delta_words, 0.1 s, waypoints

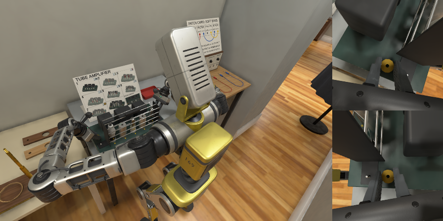R 22 785 828, -35 84 -42, -77 0 64, 23. L -294 785 583, 35 84 41, 76 0 -65, 24. Base. Camera 885, 8 68 73, 99 -12 0

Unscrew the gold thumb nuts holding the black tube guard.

R left 3 down 11 away 5 tipaway 0 close 8 L left 3 down 13 away 3 tipleft 1 close 9 B500500500
